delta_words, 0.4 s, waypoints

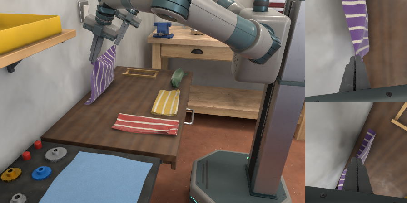R -186 307 1310, -44 84 -33, 88 48 4, 1. L -248 307 1020, -35 92 15, 91 38 -18, 2. Base. Camera 1333, 0 45 89, 100 -1 0

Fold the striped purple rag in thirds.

R right 43 down 43 near 10 tipaway 2 ccw 3 tipright 1 close 1 L right 43 down 43 near 10 tipleft 1 close 1 B500500500
